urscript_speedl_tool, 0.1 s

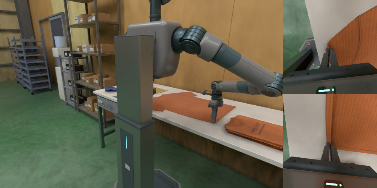R 512 542 1084, 0 100 0, 71 0 71, 6. L 63 542 1356, 0 100 0, 71 0 70, 5. Base. Camera 1356, 0 30 96, 100 1 0

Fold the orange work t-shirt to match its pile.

speedl(in_tool([-0.001, 0.005, -0.005, 0.00, 0.00, 0.00]), a=5) # right
rq_move(245) # right
speedl(in_tool([0.000, 0.005, 0.000, 0.00, 0.00, 0.00]), a=5) # left
rq_move(242) # left
set_base([0.000, 0.000, 0.00])
